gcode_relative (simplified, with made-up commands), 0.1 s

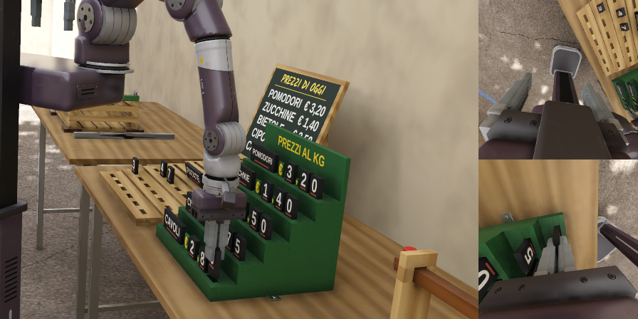R -77 -546 83, 0 -1 -100, -70 71 -1, 9. L 316 146 455, 0 0 -100, 0 -100 0, 94. Base. Camera -1201 -1001 545, 91 34 -22, 37 -92 9

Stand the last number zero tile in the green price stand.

T1 G91 G1 X0.9 Y0.5 Z-2.1 A0.0 B0.0 C0.0 S0.0
